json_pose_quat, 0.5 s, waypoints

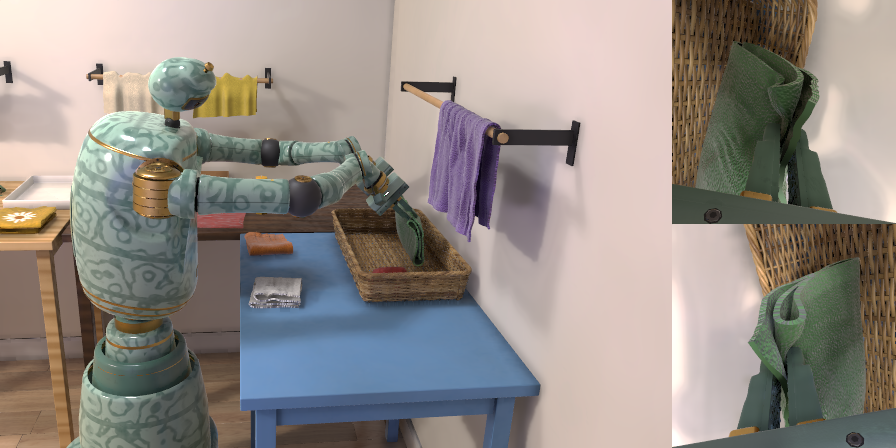R 739 6 167, 74 1 -67, -67 1 -74, 7. L 744 197 165, 74 0 -67, 67 0 74, 8. Base. Camera 268 -1610 715, 15 93 -33, 99 -15 4
{"right": {"position": [0.739, 0.006, 0.167], "rotation": [0.290, -0.646, 0.647, -0.283], "gripper": 0.007}, "left": {"position": [0.744, 0.197, 0.165], "rotation": [0.289, 0.647, 0.645, 0.287], "gripper": 0.008}, "base": [0.000, 0.000, 0.000]}

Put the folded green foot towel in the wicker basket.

{"right": {"position": [0.745, 0.007, 0.142], "rotation": [0.294, -0.645, 0.645, -0.287], "gripper": 0.006}, "left": {"position": [0.749, 0.196, 0.140], "rotation": [0.294, 0.645, 0.643, 0.290], "gripper": 0.007}, "base": [0.000, -0.001, 0.000]}
